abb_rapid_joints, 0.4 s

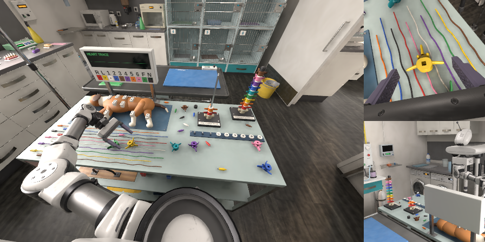R joints -82 86 98 60 51 107 122, 607 359 48, -15 -70 -70, -98 22 0, 97. Torso joints 631. Base. Camera 250 8 603, 69 7 -72, 10 -100 0
MoveAbsJ [-82.1,86.0,98.3,60.2,51.3,106.6,121.6], vmax, fine, tool0;
g_MoveTo 96.5;
Set_torso [630.6];
Set_base [0.0,0.0,0.0];

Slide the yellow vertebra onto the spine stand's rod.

MoveAbsJ [-83.4,84.6,98.9,63.5,52.0,103.9,120.2], vmax, fine, tool0;
Set_base [0.2,-0.2,0.0];
